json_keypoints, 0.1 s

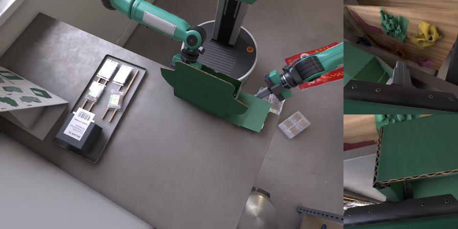R 617 -38 804, 58 -6 -81, 10 100 -1, 9. L 541 273 782, 48 -55 -69, 38 83 -40, 0. Base. Camera 967 138 1588, -26 -19 -95, -41 91 -7
{"right": {"points": [547.3, -30.7, 901.2, 615.5, -52.5, 803.9, 618.4, -23.8, 803.8]}, "left": {"points": [483.7, 339.0, 863.9, 544.9, 281.4, 777.7, 537.2, 264.8, 785.7]}, "base": [0.0, 0.0, 0.000]}

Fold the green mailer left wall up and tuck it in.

{"right": {"points": [546.9, -29.6, 895.9, 617.1, -47.8, 799.8, 619.1, -28.0, 799.5]}, "left": {"points": [484.6, 339.2, 863.8, 545.8, 281.6, 777.6, 538.1, 264.9, 785.6]}, "base": [0.1, -0.1, 0.000]}
